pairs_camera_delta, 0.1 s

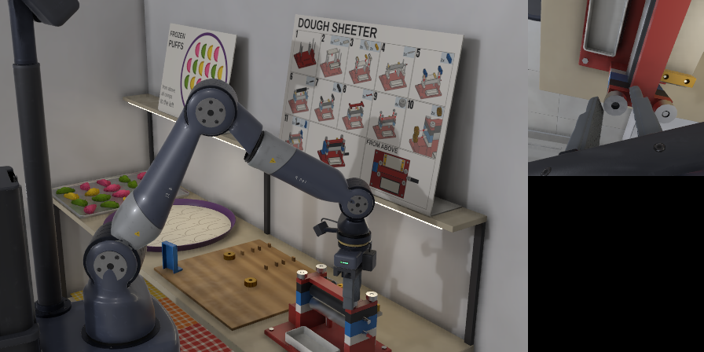R 183 257 1507, 1 95 31, 42 -28 86, 33. Base. Camera 1669, 0 -95 -31

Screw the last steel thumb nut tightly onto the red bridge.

position x=+0 y=+0 z=+0 rotation rx=+0.0 ry=-12.0 rz=-3.7 grip=-17 | base forward=+0 left=+0 turn_left=+0.0
